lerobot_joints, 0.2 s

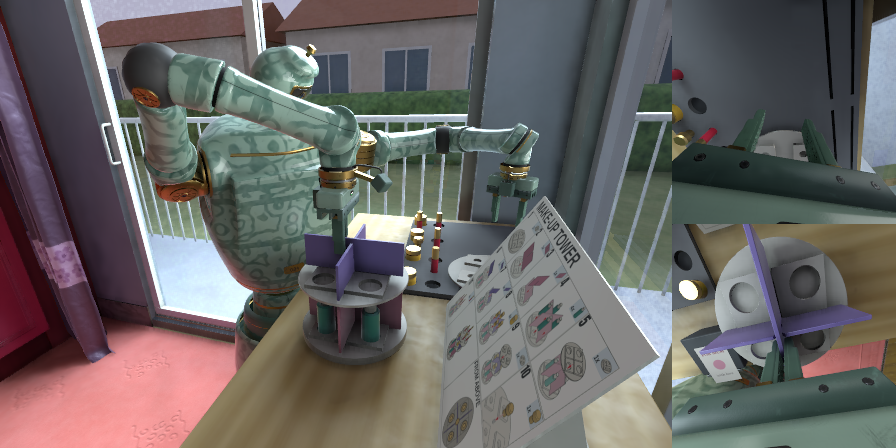R joints 148 8 -120 101 -69 78 6, 455 -10 182, 0 0 -100, 69 -73 0, 4. L joints 91 92 -71 103 131 -117 -22, 418 525 109, 0 0 -100, 96 30 0, 52. Torso joints 203. Base. Camera 991 -302 469, -82 43 -37, 48 88 -4
{"right_j1.pos": 148.3, "right_j2.pos": 8.0, "right_j3.pos": -120.4, "right_j4.pos": 100.7, "right_j5.pos": -69.4, "right_j6.pos": 77.9, "right_j7.pos": 5.7, "right_grip.pos": 3, "left_j1.pos": 91.4, "left_j2.pos": 91.6, "left_j3.pos": -70.9, "left_j4.pos": 103.1, "left_j5.pos": 131.1, "left_j6.pos": -117.4, "left_j7.pos": -21.8, "left_grip.pos": 47, "t1.pos": 203.2, "forward.pos": 0.0, "left.pos": 0.0, "turn_left.pos": 0.0}

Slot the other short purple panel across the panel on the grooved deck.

{"right_j1.pos": 148.7, "right_j2.pos": 8.1, "right_j3.pos": -120.2, "right_j4.pos": 100.5, "right_j5.pos": -69.3, "right_j6.pos": 78.6, "right_j7.pos": 5.3, "right_grip.pos": 0, "left_j1.pos": 91.4, "left_j2.pos": 91.7, "left_j3.pos": -70.9, "left_j4.pos": 103.1, "left_j5.pos": 131.2, "left_j6.pos": -117.4, "left_j7.pos": -21.8, "left_grip.pos": 47, "t1.pos": 203.2, "forward.pos": 0.1, "left.pos": 0.2, "turn_left.pos": 0.0}
